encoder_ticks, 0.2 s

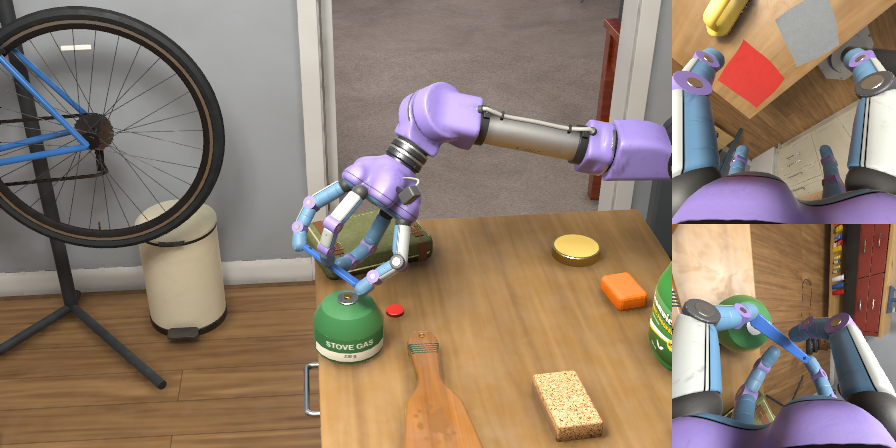R joints 56 14 46 59 -79 53, 917 -328 134, 63 34 -70, 64 -73 23, 106, tips 0 -61 179, 22 0 168, 0 64 179, -23 0 168. L joints -4 134 120 -74 78 -89, 444 406 285, 0 0 -100, 0 -100 0, 195, tips 0 110 179, 110 0 179, 0 -110 179, -110 0 179. Camera 1023 828 885, -8 -86 -51, -99 12 -3
2690,2204,2569,2715,1152,2654,106,0,-61,179,22,0,168,0,64,179,-23,0,168,2003,3574,3408,1210,2939,1031,195,0,110,179,110,0,179,0,-110,179,-110,0,179

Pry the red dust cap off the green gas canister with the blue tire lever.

2692,2215,2572,2708,1121,2711,91,0,-28,169,22,0,168,0,17,163,-22,0,168,2003,3574,3408,1210,2938,1031,195,0,110,179,110,0,179,0,-110,179,-110,0,179
